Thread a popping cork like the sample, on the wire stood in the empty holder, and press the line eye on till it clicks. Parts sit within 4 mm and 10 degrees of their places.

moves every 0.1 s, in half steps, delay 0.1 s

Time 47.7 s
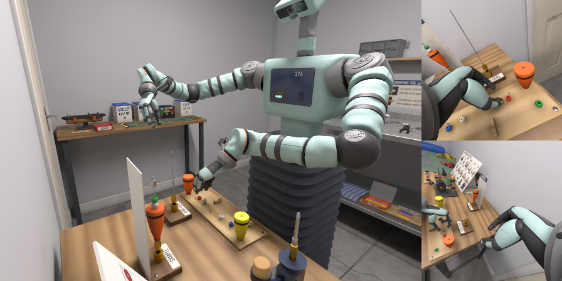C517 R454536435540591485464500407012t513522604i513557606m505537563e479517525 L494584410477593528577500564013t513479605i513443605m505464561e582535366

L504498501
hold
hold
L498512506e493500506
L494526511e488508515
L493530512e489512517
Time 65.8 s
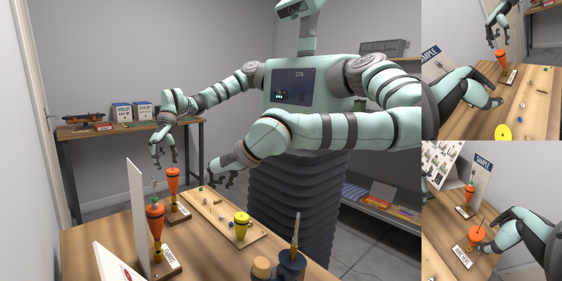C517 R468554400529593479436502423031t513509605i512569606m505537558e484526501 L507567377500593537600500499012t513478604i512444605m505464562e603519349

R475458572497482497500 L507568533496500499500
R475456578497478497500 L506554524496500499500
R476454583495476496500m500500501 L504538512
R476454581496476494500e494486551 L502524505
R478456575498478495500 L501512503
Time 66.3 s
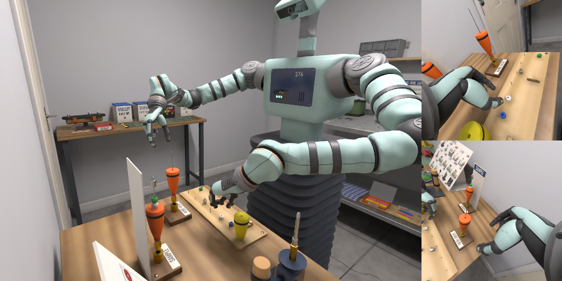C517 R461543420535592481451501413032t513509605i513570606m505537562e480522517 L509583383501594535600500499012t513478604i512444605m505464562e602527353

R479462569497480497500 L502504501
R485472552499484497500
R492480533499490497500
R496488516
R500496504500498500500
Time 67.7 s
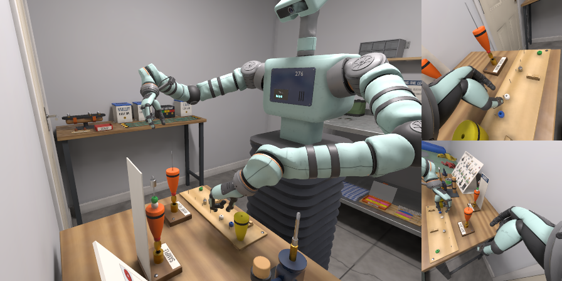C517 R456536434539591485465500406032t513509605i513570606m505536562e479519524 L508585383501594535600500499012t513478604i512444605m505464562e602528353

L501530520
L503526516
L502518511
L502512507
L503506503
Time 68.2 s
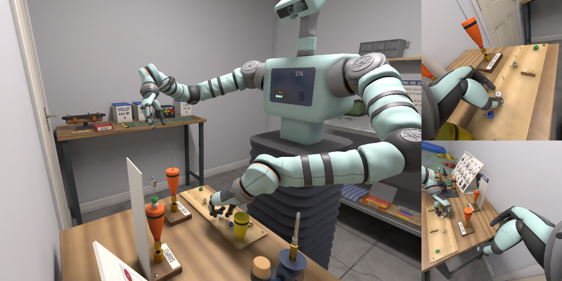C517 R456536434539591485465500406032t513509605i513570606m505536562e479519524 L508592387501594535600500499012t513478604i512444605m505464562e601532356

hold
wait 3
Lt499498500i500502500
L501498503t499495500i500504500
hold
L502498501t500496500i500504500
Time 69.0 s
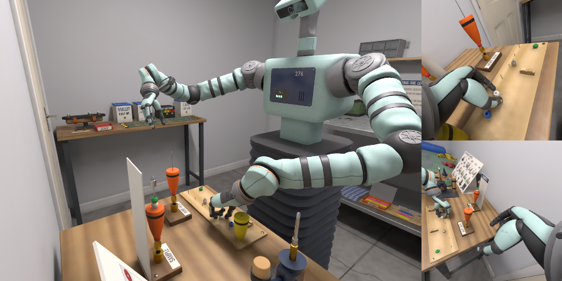C517 R456536434539591485465500406032t513509605i513570606m505536562e479519524 L508593387501594535600500499007t513475604i513446605m505464562e601533356

Lt500496500i500504500
Lt500496500i500504500
Lt500498500
Lt500496499i500503499
Lt500495498i501505498m500500498
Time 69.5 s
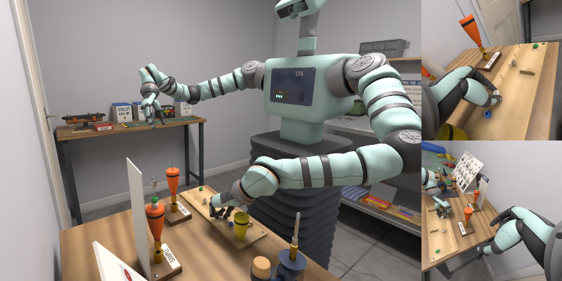C517 R456536434539591485465500406032t513509605i513570606m505536562e479519524 L508593387501594535600500499004t513473605i513449606m505464562e601533356

Lt500494498m500500497
Lt500495499
Lm500500498
Li500504499m500500498
hold
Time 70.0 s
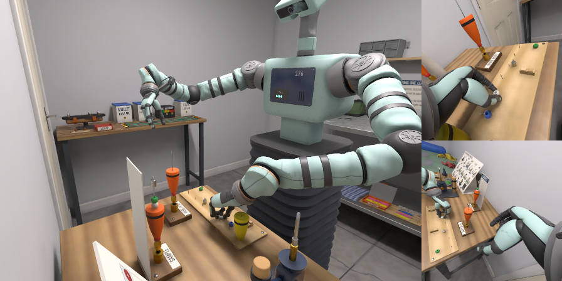C517 R456536434539591485465500406032t513509605i513570606m505536562e479519524 L508593387501594535600500499003t513472605i513450605m505464559e601533356

hold
L502484501
L501468503
L495458502499498502500
L488450504500496500500
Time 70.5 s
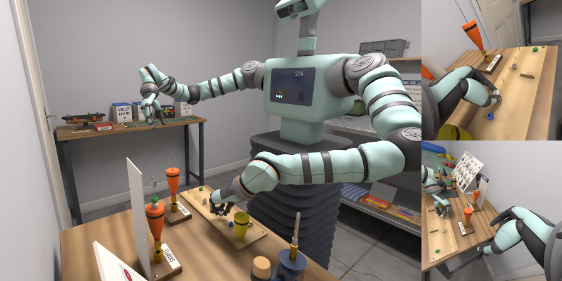C517 R456536434539591485465500406032t513509605i513570606m505536562e479519524 L508589387501594535600500499003t512472605i513449605m505464558e601531355

L476440508500494500500
L465430508500492500500
R502498501 L457420512500490500500
L453414512500488500500
L451412512500488500500
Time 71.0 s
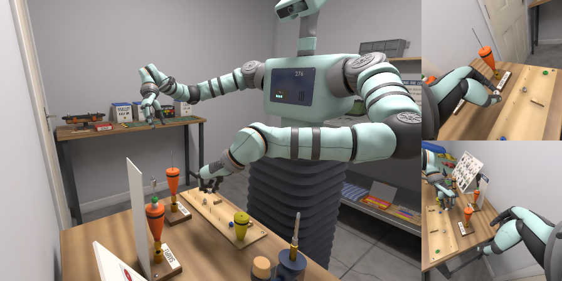C517 R456536434539591485465500406032t513509605i513570606m505536562e479519524 L497569390498594535600500508003t512472605i513449605m505464558e592522354

L451410512500488500500
L453410512500486500500
L451412512501484503500
L446422512499488502500
L446436514500492500500
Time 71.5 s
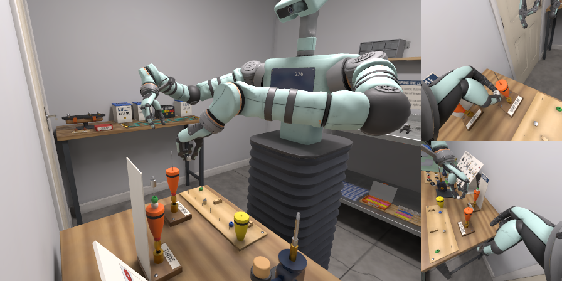C517 R456536434539591485465500406032t513509605i513570606m505536562e479519524 L483546392493594534598500520003t512472605i513449605m505464558e578509356

L455454513500492500500
L467470509499494502500
L481490506499496502500
L493506502
L500508500
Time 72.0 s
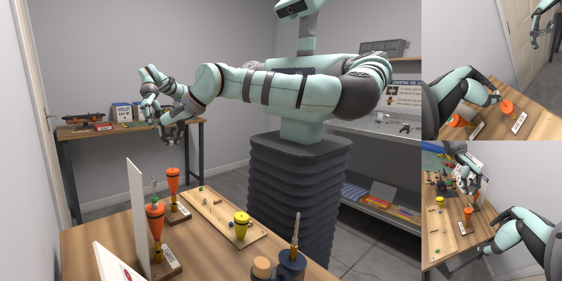C517 R456536434539591485465500406032t513509605i513570606m505536562e479519525 L474540395492594534597500525003t512472605i513449605m505464558e571505361

L503504499
Lt502495499
hold
hold
hold
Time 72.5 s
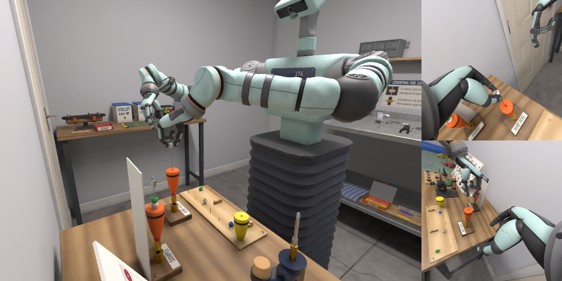C517 R456536434539591485465500406032t513509605i513570606m505536562e479519525 L474541395492594534597500525003t513472605i513449605m505464558e571506361

hold
hold
hold
L505496498
hold
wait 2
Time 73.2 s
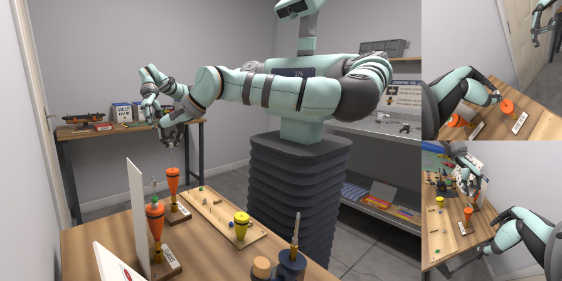C517 R456536434539591485465500406032t513509605i513570606m505536562e479519525 L474541394491594534597500525003t514472605i513449605m505464558e571506361

L504504500
L504512500
L504514500
L504514501
L504516501
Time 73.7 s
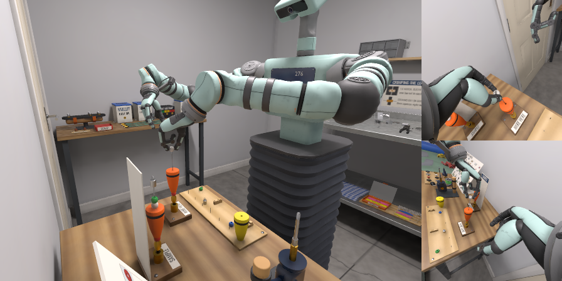C517 R456536434539591485465500406032t513509605i513570606m505536562e479519525 L474544394492594534597500525002t514472605i513449605m505464558e571508361

L504522500
L503536499t499496498
L502548501
L504542501
L504528501
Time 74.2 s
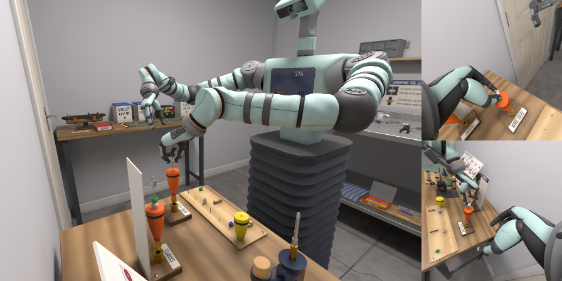C517 R456536434539591485465500406032t513509605i513570606m505536562e479519525 L474554394492594534597500525002t513471604i513449605m505464558e572513362

L504514500
hold
hold
L502496501
Lt501497499i501503499
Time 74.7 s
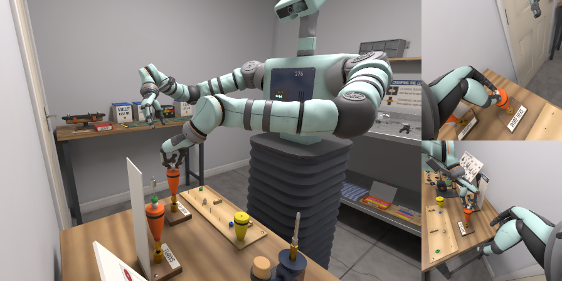C517 R456536434539591485465500406032t513509605i513570606m505536562e479519525 L474557394492594534597500525002t513471604i513449605m505464558e572515363

L502498501t500499500i500501500
Lt500501500i500499500
L504500500t500501500i500499500
Lt500502500i500498500
L504494495t500503500i500497500
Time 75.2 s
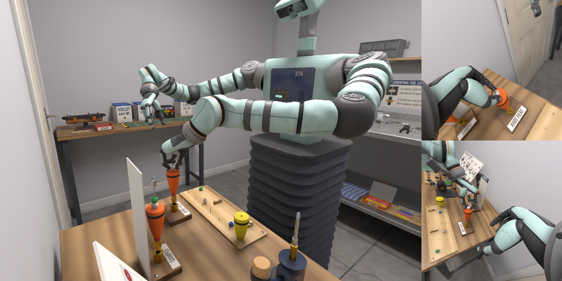C517 R456536434539591485465500406032t513509605i513570606m505536562e479519525 L474558394491594534597500525005t513473604i513448605m505464558e572516363

L506488489t500503500i500496500
L516480485t500503500m500500502
L529476485
L548492507502498501500t500502500
L564514535502496501500i499499500m500500502
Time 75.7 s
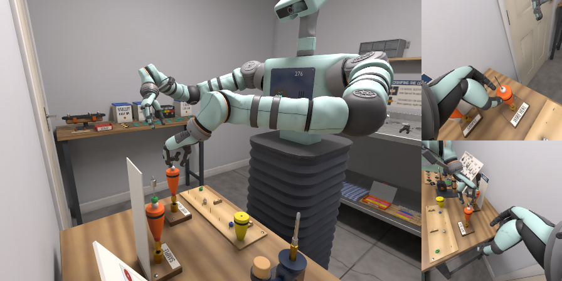C517 R456536434539591485465500406032t513509605i513570606m505536562e479519525 L480555392491594534597500526010t512477604i513444605m505464559e578514358

L554536556500496500500
L535552571501494498500m500500502
L525558576503494499500
L521558574502496501500
L522556572500496500500m500499501
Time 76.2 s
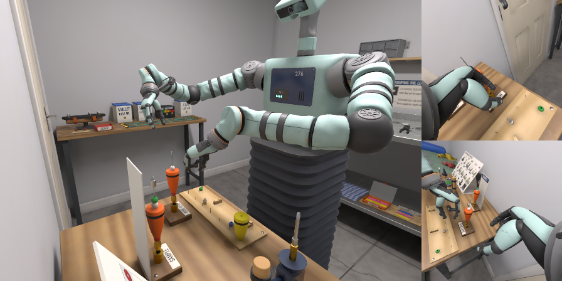C517 R456536434539591485465500406032t513509605i513570606m505536562e479519524 L489567408489593534595500530011t512477604i512443605m505464561e581523360

L523554570500496500500e492546533
L521550559502496501500
L515544544
L511534523
L505524508
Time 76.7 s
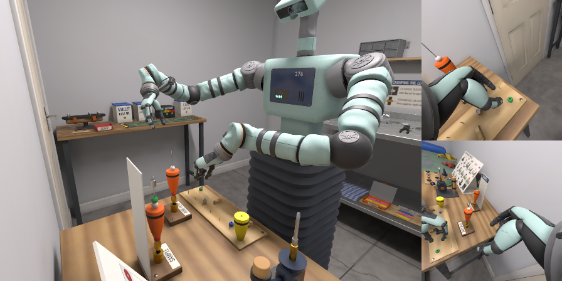C517 R456536434539591485465500406032t513509605i513570606m505536562e479519524 L494582424488593535594500533012t512478604i512443605m506463562e580537370

L504514501
L503504499
hold
hold
hold
L500512506
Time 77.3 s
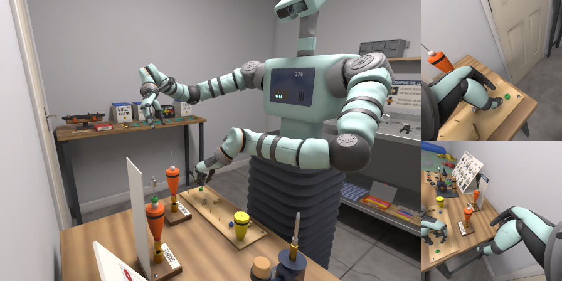C517 R456536434539591485465500406032t513509605i513570606m505536562e479519524 L494584424488593535594500533012t512478604i512443605m506463562e580538370

L497526514
L496530516
L497526514
L499520508
L502512505
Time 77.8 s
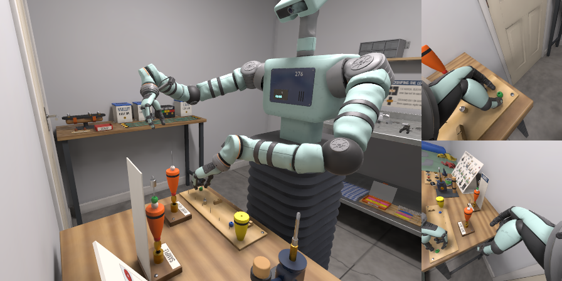C517 R456536434539591485465500406032t513509605i513570606m505536562e479519524 L493591428488593535595500533012t512478604i512443605m506463562e579542374

L504506501
hold
hold
L501496503t500498500i500503500
L499496504t500496500i500505500
hold
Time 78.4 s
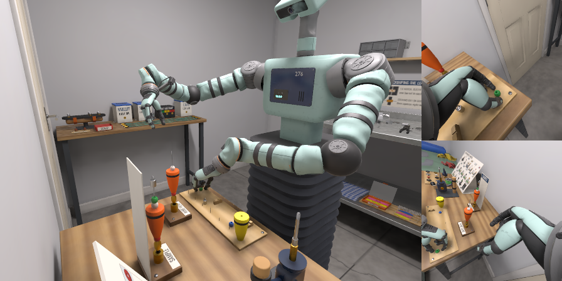C517 R456536434539591485465500406032t513509605i513570606m505536562e479519524 L493593428488593535595500533010t512477604i512444605m506463562e579543376

Lt501497500i501505500
Lt500497500i500505500
Li501505500
Lt501500500i500502499
Lt501496499i501505498m500500498
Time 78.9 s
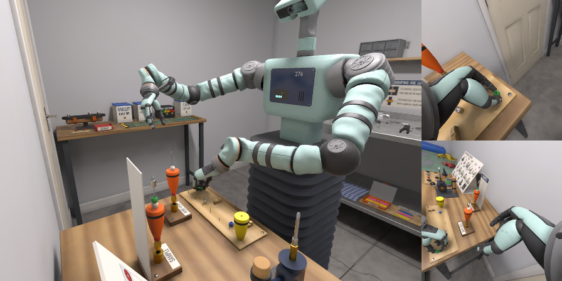C517 R456536434539591485465500406032t513509605i513570606m505536562e479519524 L492593429488593535594500533004t513474604i513450606m506463562e579543376

L503494499m500500497
L503482499t500494499i501505499
L503466499m500500497e491482490
L498456493e489476485
L495448485m500500497e490472481
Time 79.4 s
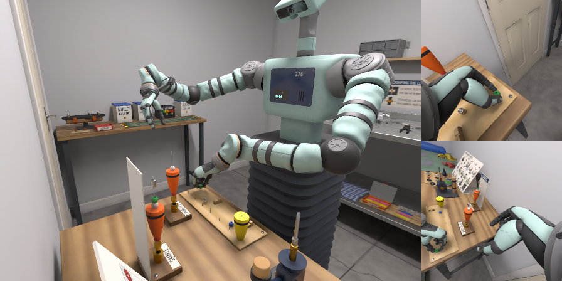C517 R456536434539591485465500406032t513509605i513570606m505536562e479519524 L492589428488593535594500533004t513473604i513451605m506463559e578541375

L489438472e489464477
L482426461e487452472
L480418456
L477412453
L476410450
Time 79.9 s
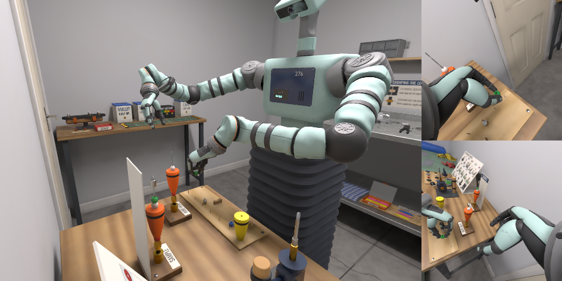C517 R456536434539591485465500406032t513509605i513570606m505536562e479519524 L487570419488593535594500533003t513473605i514451606m506463556e575527366

L475414448
L472418445
L471422440
L473428441
L473436445
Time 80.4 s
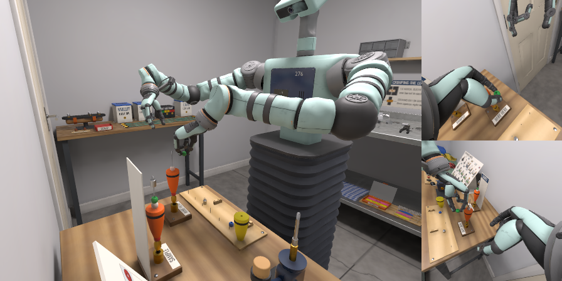C517 R456536434539591485465500406032t513509605i513570606m505536562e479519524 L480550405488593535595500533003t513473605i514451606m506463556e573515362

L480452456
L487468467
L494490481499498502500
L499506491
L501508498
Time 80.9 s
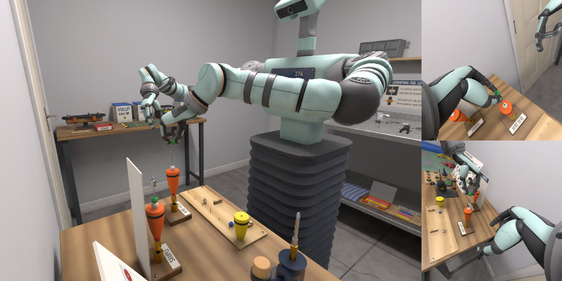C517 R456536434539591485465500406032t513509605i513570606m505536562e479519525 L474540394488593535594500533003t513473605i514451606m506463556e572508361

L502504501
hold
hold
hold
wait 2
L503504499
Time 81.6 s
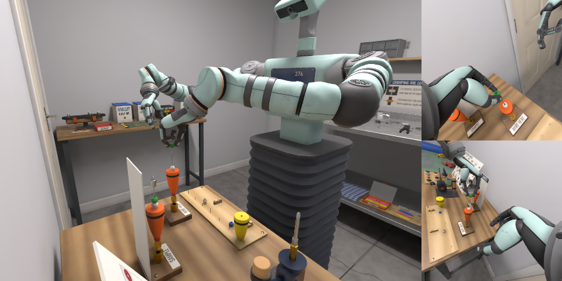C517 R456536434539591485465500406032t513509605i513570606m505536562e479519525 L474541394488593535594500533003t513473605i514451606m506463556e572509361

L503510499
L502512501
L502512501
L502514501
L504516501
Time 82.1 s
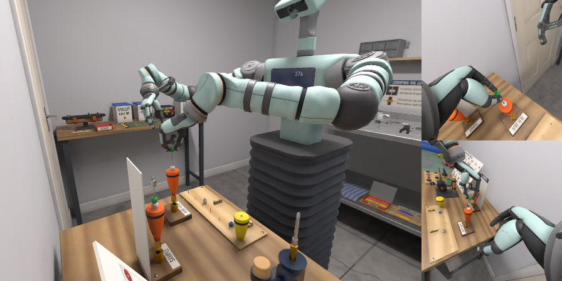C517 R456536434539591485465500406032t513509605i513570606m505536562e479519525 L474544394488593535594500533003t513473605i514451606m506463556e572511361

L504526501
L504536501
L503534499
L503524499
L503512499500500500500
